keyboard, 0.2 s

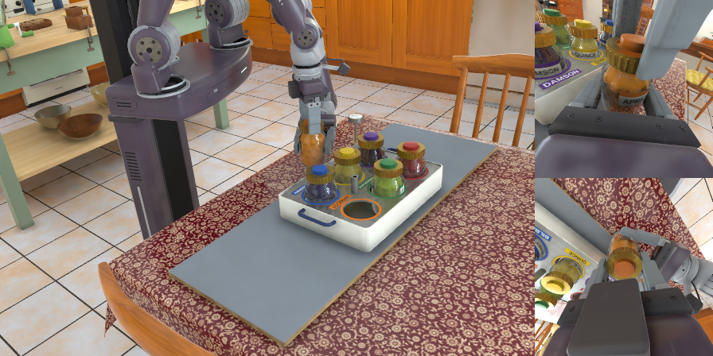R 58 518 1200, 0 100 0, -22 0 98, 58. L 59 580 1195, -23 16 -96, -97 0 23, 69. Base. Camera 660, -5 48 88, 100 10 0

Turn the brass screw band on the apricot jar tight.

R> d1 r1 z14 L> x11
